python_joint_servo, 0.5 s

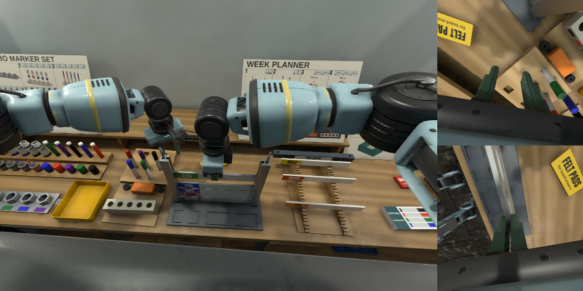R joints 104 7 -103 94 92 -77 -4, 396 36 182, 0 0 -100, 100 1 0, 5. L joints 101 36 -106 90 90 -74 -93, 501 198 141, 0 0 -100, -54 84 0, 37. Torso joints 503. Base. Head 4 48. Camera 112 5 626, 67 5 -74, 7 -100 0
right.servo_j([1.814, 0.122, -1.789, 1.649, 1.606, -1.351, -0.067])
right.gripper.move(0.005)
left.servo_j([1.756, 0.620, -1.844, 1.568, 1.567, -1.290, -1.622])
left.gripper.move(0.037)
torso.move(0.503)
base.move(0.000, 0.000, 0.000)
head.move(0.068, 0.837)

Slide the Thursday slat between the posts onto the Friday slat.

right.servo_j([1.765, 0.112, -1.819, 1.630, 1.556, -1.316, -0.064])
right.gripper.move(0.000)
